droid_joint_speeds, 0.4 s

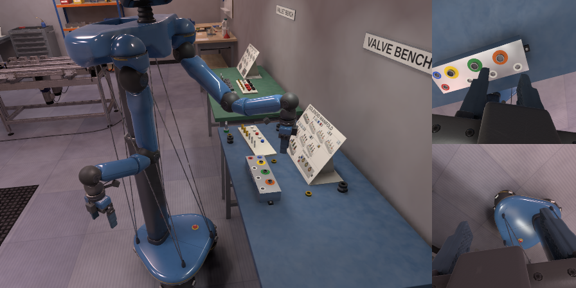R joints 97 -7 120 0 -113 0, 43 -513 114, 0 0 -100, -99 12 0, 94. L joints -20 51 60 0 -112 20, 658 9 271, 0 0 -100, 0 -100 0, 40. Torso joints 806. Base. Camera 798 -1105 959, -33 79 -52, 93 37 -3

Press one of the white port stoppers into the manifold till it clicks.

[0.01, -0.01, 0.01, 0.00, 0.00, -0.01, 0.00, 0.20, -0.48, 0.56, 0.00, -0.07, -0.20, 0.57, 0.000, 0.000, 0.000, 0.000]
